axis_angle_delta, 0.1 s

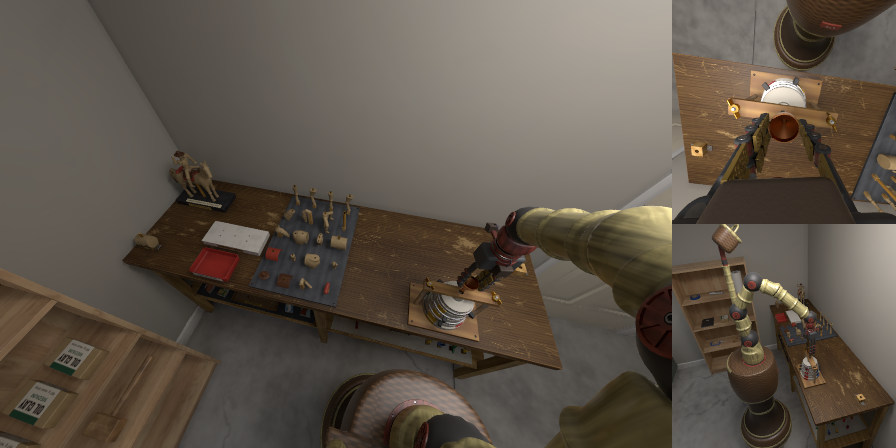R 451 -100 1089, 0 0 -100, -22 98 0, 45. Base. Head 16 52. Camera 47 211 1767, 59 16 -79, 27 -96 0

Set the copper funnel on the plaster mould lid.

position: 0.1 -0.2 -1.1; rotation: 0.93 0.37 -0.07 0.4; gripper: 3.4
base: 0.0 0.0 0.0
